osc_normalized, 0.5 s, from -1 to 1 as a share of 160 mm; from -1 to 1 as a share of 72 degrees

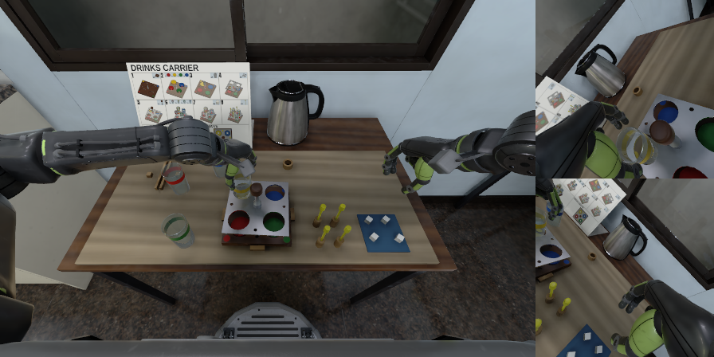R 390 -293 215, 0 0 -100, 97 25 0, 40, tips 15 19 124, 24 74 125, 6 75 125, -10 40 66, -21 39 60. L 456 71 147, 2 3 -100, -87 50 0, 64, tips 15 -7 124, 24 -86 125, 6 -86 125, -10 -40 66, -21 -39 59. Base. Head 0 52. Camera 97 -1 586, 62 0 -78, 0 -100 0

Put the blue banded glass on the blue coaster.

[0.000, 0.000, 0.000, 0.000, 0.000, 0.000, 0.16, 0.000, 0.000, 0.000, 0.000, 0.000, 0.000, 0.000, 0.000, 0.000, 0.000, 0.000, 0.000, 0.000, 0.000, 0.000, 0.290, 0.205, 0.163, -0.010, 0.000, 0.084, -0.50, 0.000, 0.026, 0.000, 0.000, -0.026, 0.004, 0.000, -0.026, 0.000, 0.000, 0.000, 0.000, 0.000, 0.000, 0.000, 0.000, 0.000, 0.000, 0.000, 0.000]
